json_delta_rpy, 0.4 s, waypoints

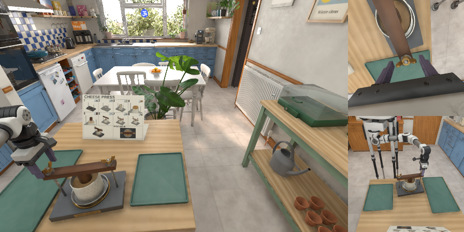R 578 536 223, 1 0 -100, -98 -20 -1, 66. Base. Camera 259 12 692, 84 11 -53, 13 -99 0

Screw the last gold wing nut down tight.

{"arm": {"position": {"x": -1.7, "y": -3.5, "z": 44.5}, "rotation": {"roll": -3.1, "pitch": -0.2, "yaw": 7.4}, "grip": 0.97}}
